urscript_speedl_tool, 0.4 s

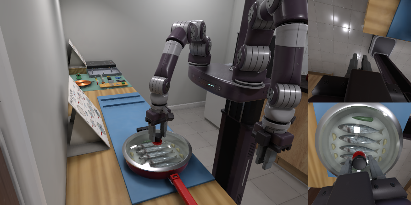R 25 455 716, 0 100 0, 80 0 60, 48. L 351 405 497, 0 100 0, -36 0 93, 15. Base. Camera 577, 1 39 92, 100 -2 0

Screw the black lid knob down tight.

speedl(in_tool([0.002, 0.000, 0.001, 0.00, 0.00, -0.55]), a=5) # right
rq_move(124) # right
speedl(in_tool([0.000, 0.000, 0.000, 0.00, 0.00, 0.00]), a=5) # left
rq_move(213) # left
set_base([0.000, 0.000, 0.000])
